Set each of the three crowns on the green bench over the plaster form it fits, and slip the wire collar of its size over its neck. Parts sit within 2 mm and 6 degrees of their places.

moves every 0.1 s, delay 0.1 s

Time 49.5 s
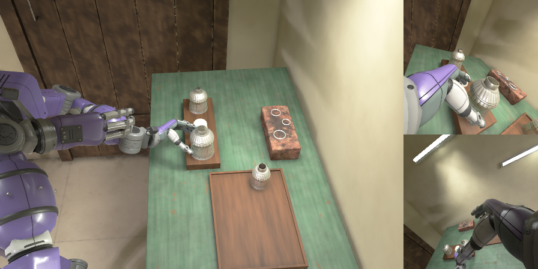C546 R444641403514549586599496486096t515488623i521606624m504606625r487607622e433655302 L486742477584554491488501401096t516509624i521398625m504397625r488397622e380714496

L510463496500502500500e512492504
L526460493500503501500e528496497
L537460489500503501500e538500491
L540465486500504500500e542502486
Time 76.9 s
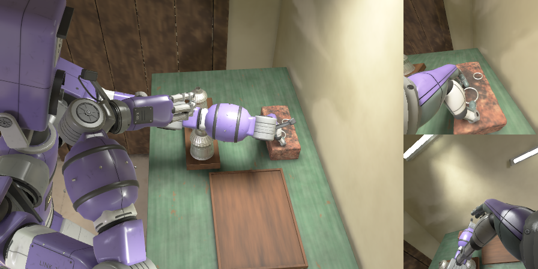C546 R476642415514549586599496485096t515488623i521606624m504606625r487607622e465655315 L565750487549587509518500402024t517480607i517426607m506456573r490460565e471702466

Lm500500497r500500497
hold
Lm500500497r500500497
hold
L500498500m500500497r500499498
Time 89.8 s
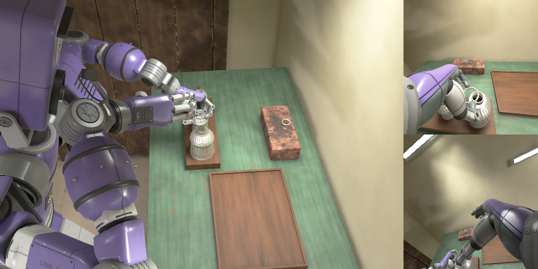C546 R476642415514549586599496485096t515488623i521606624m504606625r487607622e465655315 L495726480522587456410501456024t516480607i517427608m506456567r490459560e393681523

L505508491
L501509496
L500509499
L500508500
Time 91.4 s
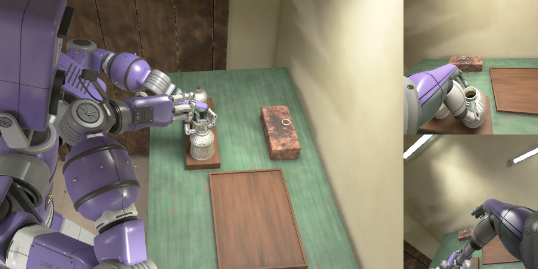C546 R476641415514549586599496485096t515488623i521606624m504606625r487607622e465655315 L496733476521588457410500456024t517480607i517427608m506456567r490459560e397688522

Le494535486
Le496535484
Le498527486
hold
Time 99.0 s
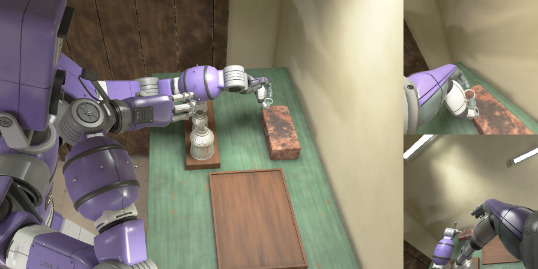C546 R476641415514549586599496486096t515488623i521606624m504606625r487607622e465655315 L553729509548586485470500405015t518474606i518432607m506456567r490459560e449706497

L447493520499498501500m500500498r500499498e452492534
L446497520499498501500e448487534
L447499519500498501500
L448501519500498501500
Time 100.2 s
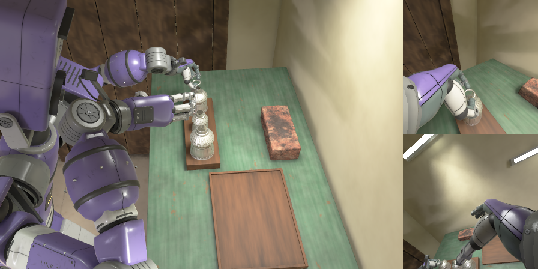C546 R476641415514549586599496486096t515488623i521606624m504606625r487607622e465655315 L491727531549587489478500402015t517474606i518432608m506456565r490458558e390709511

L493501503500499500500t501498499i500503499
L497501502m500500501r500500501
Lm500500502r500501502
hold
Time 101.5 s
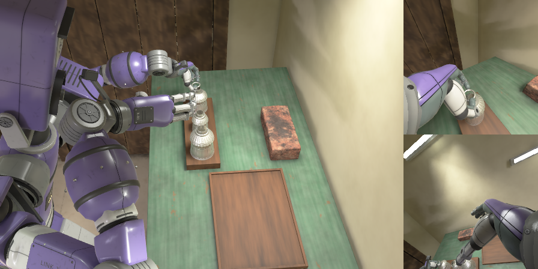C546 R476642415514549586599496485096t515488623i521606624m504606625r487607622e465655315 L493730532546588491480500402015t518474606i517432608m506456568r490459559e392708512

L500509499
L500508500
L500508500
L500508500
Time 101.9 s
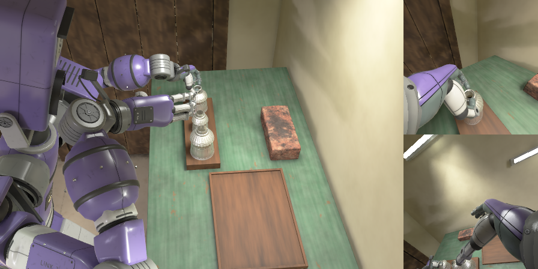C546 R476642415514549586599496485096t515488623i521606624m504606625r487607622e465655315 L493734532546588491480501402015t518474606i517432608m506456568r490459559e392709511

hold
hold
hold
L500500500500501500500t500499500i500501500
L500500501500502500500t500501500i500501500
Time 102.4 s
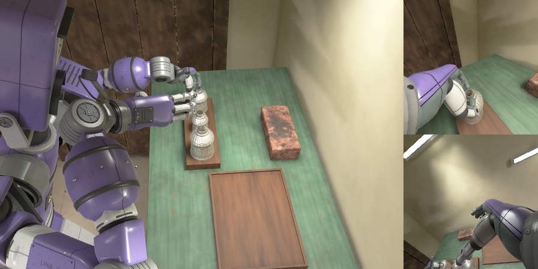C546 R476641415514549586599496485096t515488623i521606624m504606625r487607622e465655315 L493736532546588491479500402015t518474606i517432608m506456568r490459559e392710511

L500499501500503500500i500499500
L500499500500503500500t500502500i500498500
L500499499500503500500t500503500i500497500
L500498500t499506500i499494500m500500502r500501502
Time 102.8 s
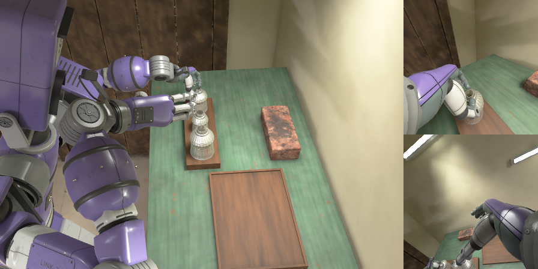C546 R476642415514549586599496485096t515488623i521606624m504606625r487607622e465655315 L493736532546588489476501403017t518475606i517431608m506456568r490459559e391709511

L500492500499501500500t497510503i498489503m500501504r500501504
L499486500t497513510i499488509m500501505r500501505
L495482501499502498500i499493508r500500504
L490481503499503496500t498505506i499495506m500500502
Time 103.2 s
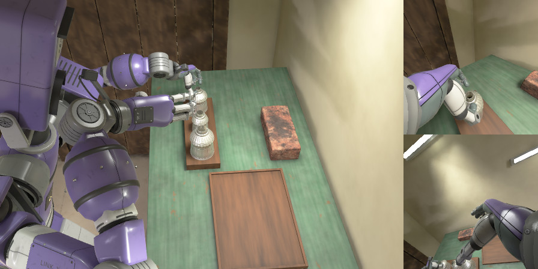C546 R476642415514549586599496485096t515488623i521606624m504606625r487607622e465655315 L493733532545588488474500403033t516486611i515420612m506457572r490460563e391708512

L481481505497504492500t499502502e475505490
L473480507495506488500i500498501
L467479508494507486500t501500500
L466478509494508485500
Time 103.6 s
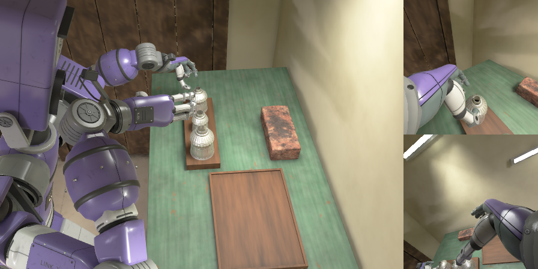C546 R476641415514549586599496486096t515488623i521606624m504606625r487607622e465655315 L486724533554582481468499405041t514492617i515415618m506457574r490460565e381710508

L468479508494508485500
L471481508494507486500
L478485506496505489500
L484490505497503492500
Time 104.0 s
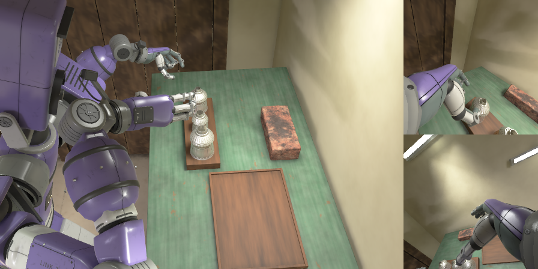C546 R476642415514549586599496486096t515488623i521606624m504606625r487607622e465655315 L473715536567567468458499409041t515491617i515415618m506457574r490460565e369713498

L492495502
L497497501
L499499500
hold
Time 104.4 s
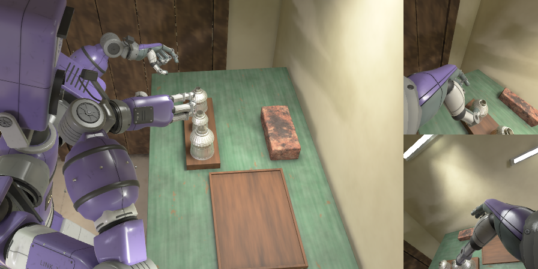C546 R476642415514549586599496485096t515488623i521606624m504606625r487607622e465655315 L469711537571561465455500411041t515491617i515415618m506457574r490460565e366714496

hold
hold
hold
hold
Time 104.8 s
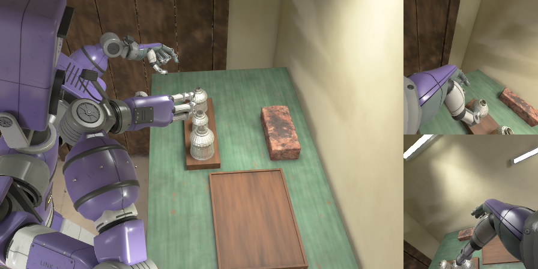C546 R476642415514549586599496485096t515488623i521606624m504606625r487607622e465655315 L469711537571562465455500411041t515491617i515415618m506457574r490460565e366714496

hold
hold
hold
hold
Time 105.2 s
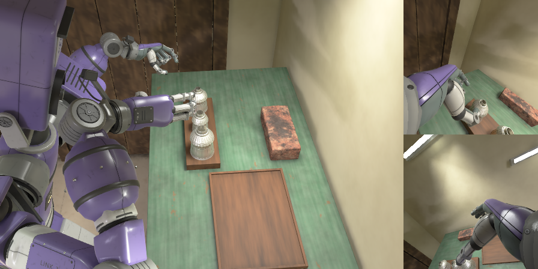C546 R476642415514549586599496485096t515488623i521606624m504606625r487607622e465655315 L469711537571562465455500411041t515491617i515415618m506457574r490460565e366714496

done
